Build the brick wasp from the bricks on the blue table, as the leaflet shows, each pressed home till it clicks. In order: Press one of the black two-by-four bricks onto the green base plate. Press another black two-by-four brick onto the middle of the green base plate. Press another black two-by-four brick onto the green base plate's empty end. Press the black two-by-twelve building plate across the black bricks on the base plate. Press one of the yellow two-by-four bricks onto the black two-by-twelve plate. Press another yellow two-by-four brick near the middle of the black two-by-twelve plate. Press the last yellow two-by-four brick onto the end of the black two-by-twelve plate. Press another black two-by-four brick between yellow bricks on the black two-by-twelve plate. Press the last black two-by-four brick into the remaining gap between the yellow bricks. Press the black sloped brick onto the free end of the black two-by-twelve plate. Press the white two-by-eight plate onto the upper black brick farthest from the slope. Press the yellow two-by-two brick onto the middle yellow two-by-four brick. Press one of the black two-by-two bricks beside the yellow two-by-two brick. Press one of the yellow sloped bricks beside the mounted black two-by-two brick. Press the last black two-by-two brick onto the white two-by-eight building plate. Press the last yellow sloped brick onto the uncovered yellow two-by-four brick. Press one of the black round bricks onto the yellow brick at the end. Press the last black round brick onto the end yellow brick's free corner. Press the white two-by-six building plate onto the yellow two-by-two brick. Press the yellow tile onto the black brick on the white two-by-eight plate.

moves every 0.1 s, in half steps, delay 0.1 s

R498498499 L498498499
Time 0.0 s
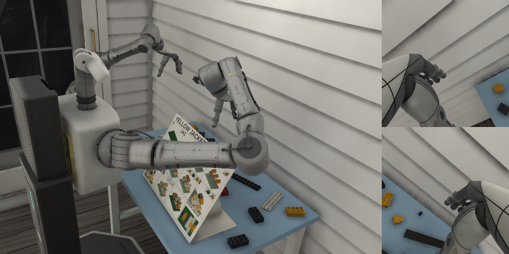C527 R541637538500600500581500559104t509490633i525612635m507613635r489613631e547619447 L480630657500600500419500441104t509510633i525388635m506387635r489387631e386626662

R498496499 L498496499
R498490499e501494503 L499490497e504494500
R499482497e500486500 L499482497e504486500
R499474497e502476501 L499472497e502476501
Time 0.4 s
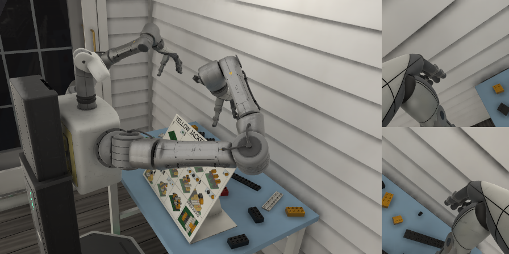C527 R541636538500600500581500559104t509490633i525612635m507613635r489613631e547618447 L480629657500600500419500441104t509510633i525388635m506387635r489387631e386625662

R499466497e502468501 L498464499e502468501
R498458499e501460503 L498458499e502460501
R498452499e501458503 L496454499e504458500
R498444499e500454504 L499444497e509454499
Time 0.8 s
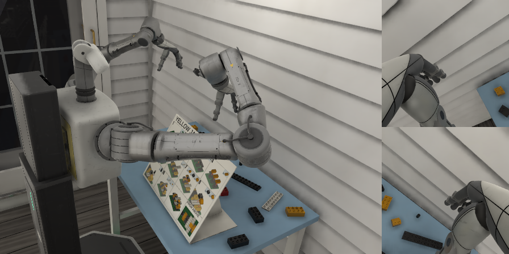C527 R541628538500600500581500559104t509490633i525612635m507613635r489613631e547611447 L480622657500600500419500441104t509510633i525388635m506387635r489387631e385618662

R499448497e500458504 L499448497e509458499
R497458497e501464503 L499456497e506464500
R498462499e501466503 L498460499e504466501
R498462499e501464503 L498460499e504464501
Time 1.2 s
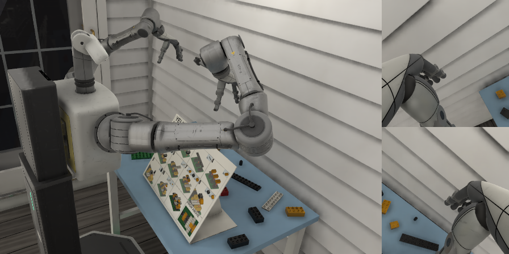C527 R541618538500600500581500559104t509490633i525612635m507613635r489613631e547602448 L480612656500600500419500441104t509510633i525388635m506387635r489387631e386610662

R498458499e501462503 L498458499e504462501
R497458497e502462501 L499458497e504460501
R499456497e502460501 L499456497e502458501
R499454497e501456503 L499454497e502456501
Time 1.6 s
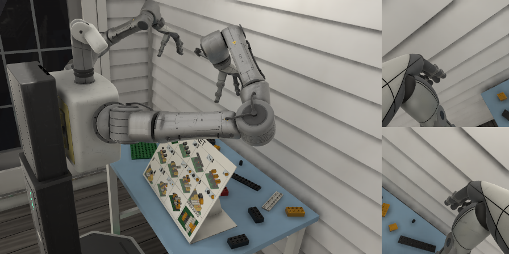C527 R541610538500600500581500559104t509490633i525612635m507613635r489613631e547594448 L480604657500600500419500441104t509510633i525388635m506387635r489387631e386601662

R498452499e501454503 L498452499e504454500
R496454499e501456503 L496454499e504458500
R498452499e501458503 L496452499e504458500
R499458497e501462503 L499458497e504462500
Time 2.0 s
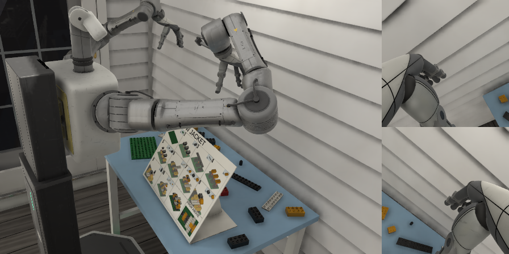C527 R540601538500600500581500559104t509490633i525612635m507613635r489613631e547585448 L480595657500600500419500441104t509510633i525388635m506387635r489387631e386592662

R499460497e502462501 L499458497e504462500
R499456497e501458503 L499456497e504460500
R498454499e501458503 L499454497e504458500
R496456499e501462503 L498456499e504460500
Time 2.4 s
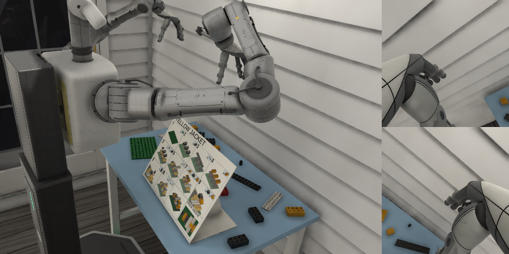C527 R541592538500600500581500559104t509490633i525612635m507613635r489613631e547576447 L480586657500600500419500441104t509510633i525388635m506387635r489387631e386583662

R498462499e501466503 L498462499e504466501
R499460497e501464503 L498460499e504464501
R499456497e501460503 L497456497e504460500
R497456497e501460503 L497456497e504460500
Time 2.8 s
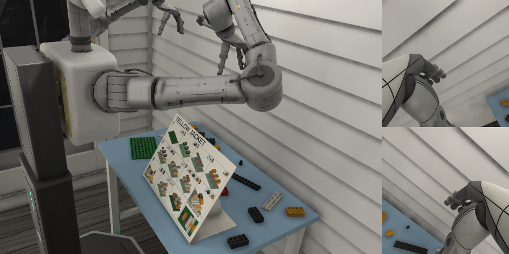C527 R541584538500600500581500559104t509490633i525612635m507613635r489613631e547568448 L480578657500600500419500441104t509510633i525388635m506387635r489387631e386575662

R496458499e501462503 L497456497e504462500
R498464499e501466503 L498462499e504466500
R498466499e501468503 L498466499e504468501
R499462497e501466503 L499462497e504466501
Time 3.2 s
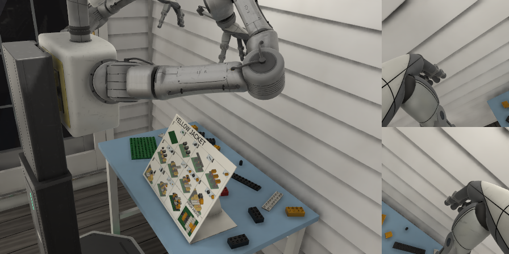C527 R541576538500600500581500559104t509490633i525612635m507613635r489613631e547560448 L480570657500600500419500441104t509510633i525388635m506387635r489387631e386567662

R499460497e501464503 L499458497e504462500
R499462497e501466503 L497462497e504466500
R499462497e501466503 L496464499e504468501
R498458499e501462503 L498460499e506464500
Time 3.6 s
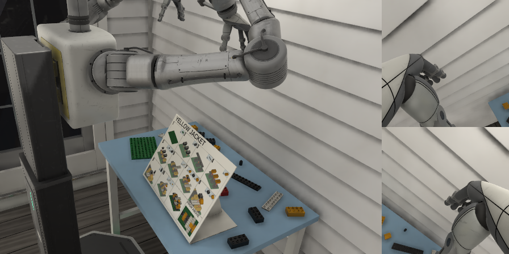C527 R541568538500600500581500559104t509490633i525612635m507613635r489613631e547552447 L480562656500600500419500441104t509510633i525388635m506387635r489387631e386559662

R496460499e501462503 L498458499e506462500
R496464499e502466501 L499464497e504464501
R499470497e502468501 L499470497e500468500
R499480497e502478501 L499478497e502478501
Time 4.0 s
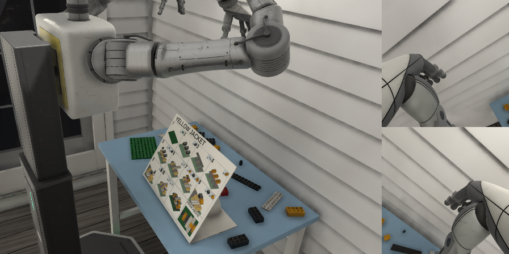C527 R541561538500600500581500559104t509490633i525612635m507613635r489613631e547544447 L480555657500600500419500441104t509510633i525388635m506387635r489387631e386551662

R499488497 Le506490500
hold
R498496499
L496496499
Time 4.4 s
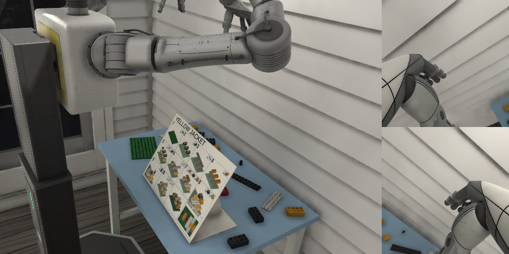C527 R541559538500600500581500559104t509490633i525612635m507613635r489613631e547541447 L480553657500600500419500441104t509510633i525388635m506387635r489387631e385548662

hold
hold
B502496496
B509486485
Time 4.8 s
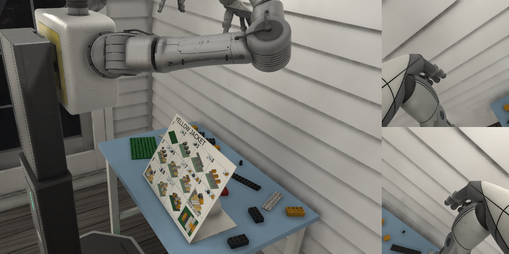C527 R541559538500600500581500559104t509490633i525612635m507613635r489613631e547541447 L480553657500600500419500441104t509510633i525388635m506387635r489387631e385548662

B516475472
R512504490 B519471467
B515477474
hold
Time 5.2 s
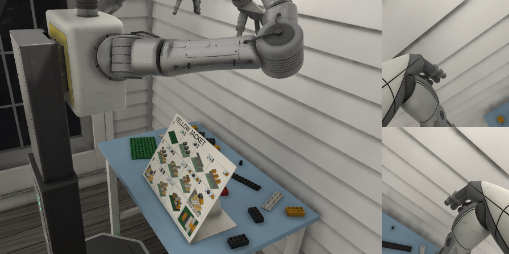C527 R554559523499600500585501553104t509490633i525612635m507613635r489613631e552541434 L502553646500600500415499447104t509510633i525388635m506387635r489387631e405548660

hold
hold
hold
hold
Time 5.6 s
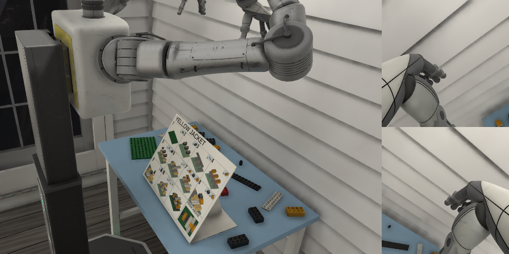C527 R552558522500600500585500552104t509490633i525612635m507613635r489613631e554540431 L502552646500600500415500448104t509510633i525388635m506387635r489387631e409548658

hold
hold
hold
hold
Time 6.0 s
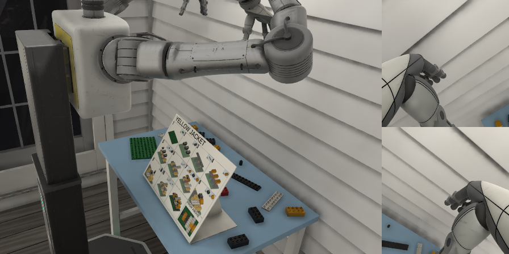C527 R556560521499600500586501552104t509490633i525612635m507613635r489613631e554541430 L506553644499600500414499448104t509510633i525388635m506387635r489387631e411548658

hold
hold
E507493
E519482
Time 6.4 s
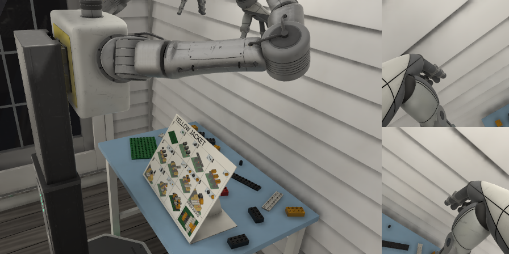C527 R554559521500600500586500552104t509490633i525612635m507613635r489613631e554541430 L503553645500600500415500448104t509510633i525388635m506387635r489387631e410548658

E526474
E522478
hold
hold
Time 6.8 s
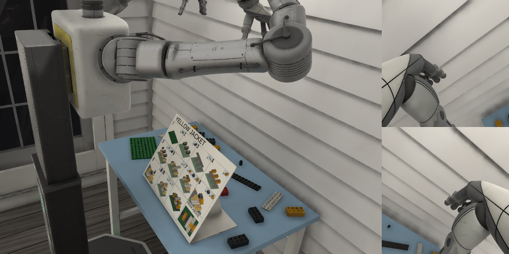C527 R555559521500600500586500552104t509490633i525612635m507613635r489613631e554541430 L504553645500600500415500448104t509510633i525388635m506387635r489387631e410548658

hold
hold
hold
hold
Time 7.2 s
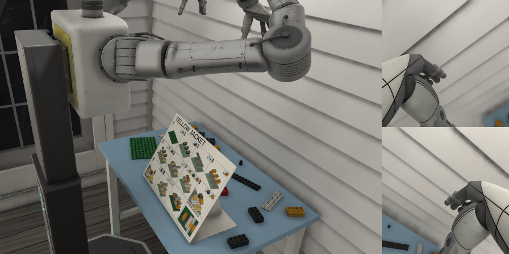C527 R555559521500600500586500552104t509490633i525612635m507613635r489613631e554541430 L504553645500600500415500448104t509510633i525388635m506387635r489387631e410548658

L503510482500504500500
L509524463500508500500
L516538444502512501500
L522546431502516501500
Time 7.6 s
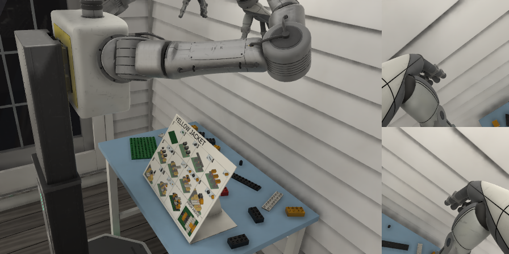C527 R555559521500600500586500552104t509490633i525612635m507613635r489613631e554541430 L506556640500600500413500451104t509510633i525388635m506387635r489387631e412549659

L526556420500522500500
L529562413500526500500
L530564411501528498500
L529564408501528498500
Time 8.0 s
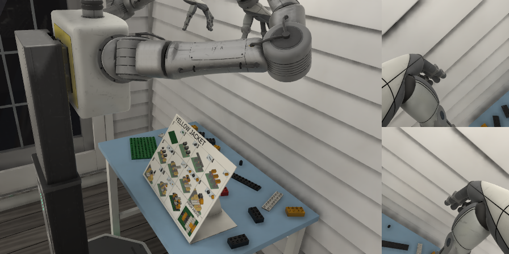C527 R555559521500600500586500552104t509490633i525612635m507613635r489613631e554541430 L512568624499600501406500466104t509510633i525388635m506387635r489387631e419556658

L528564410502530501500
L528564410502532501500
L530564411501534498500
L528564410501534498500
